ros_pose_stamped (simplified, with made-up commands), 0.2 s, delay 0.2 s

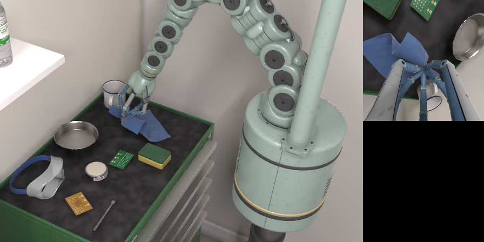R 575 -46 75, 37 2 -93, 86 -38 33, 5, tips 0 -10 191, 11 -3 191, 5 7 193, -5 6 193, -5 -2 193. Camera -122 1249 1212, 28 -73 -62, -92 -40 6
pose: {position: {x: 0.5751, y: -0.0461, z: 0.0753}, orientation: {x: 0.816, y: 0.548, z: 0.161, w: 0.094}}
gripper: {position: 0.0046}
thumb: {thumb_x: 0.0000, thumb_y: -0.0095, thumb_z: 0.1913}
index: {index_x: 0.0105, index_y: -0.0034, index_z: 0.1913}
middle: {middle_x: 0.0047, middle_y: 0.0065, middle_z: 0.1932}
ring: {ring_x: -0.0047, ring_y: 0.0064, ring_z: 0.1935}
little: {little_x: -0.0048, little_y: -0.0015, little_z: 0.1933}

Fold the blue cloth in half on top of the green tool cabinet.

pose: {position: {x: 0.5432, y: -0.0749, z: 0.0807}, orientation: {x: 0.832, y: 0.478, z: 0.277, w: 0.049}}
gripper: {position: 0.0000}
thumb: {thumb_x: 0.0000, thumb_y: -0.0052, thumb_z: 0.1899}
index: {index_x: 0.0042, index_y: -0.0013, index_z: 0.1890}
middle: {middle_x: -0.0023, middle_y: -0.0035, middle_z: 0.1882}
ring: {ring_x: 0.0023, ring_y: -0.0036, ring_z: 0.1885}
little: {little_x: 0.0063, little_y: 0.0025, little_z: 0.1883}
